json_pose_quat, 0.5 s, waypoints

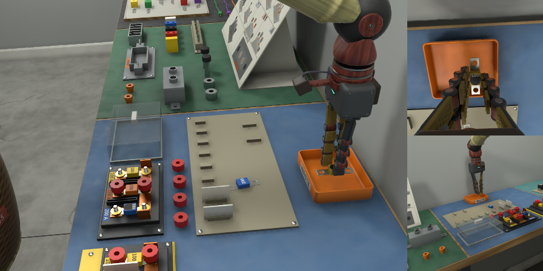R 824 156 66, 0 0 -100, 22 -98 0, 18. Camera 696 -511 583, -15 81 -57, 99 15 -4
{"arm": {"position": [0.824, 0.156, 0.066], "rotation": [0.001, -0.994, -0.110, 0.001], "gripper": 0.018}}

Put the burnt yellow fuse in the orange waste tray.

{"arm": {"position": [0.823, 0.157, 0.045], "rotation": [0.001, -0.993, -0.114, 0.001], "gripper": 0.012}}
